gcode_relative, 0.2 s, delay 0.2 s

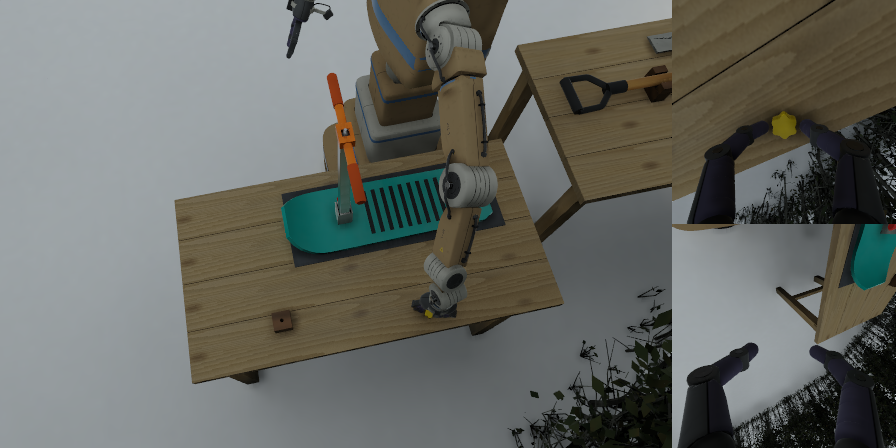R 345 -64 235, 43 36 -83, 13 88 45, 60, tips 0 -38 146, 0 38 147. L 115 728 21, 0 0 -100, -90 44 0, 35, tips 0 27 146, 0 -25 146. Base. Camera 421 947 1379, -7 -36 -93, -98 21 -1

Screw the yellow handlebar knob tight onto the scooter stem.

T1 G91 G1 X0.0 Y0.0 Z0.0 A0.0 B0.0 C0.0 S60.1
T2 G91 G1 X0.4 Y0.0 Z-0.2 A0.0 B0.0 C0.0 S20.7
T2 M100 (thumb) 0.0 -3.1 0.0
T2 M100 (index) 0.0 3.6 0.0
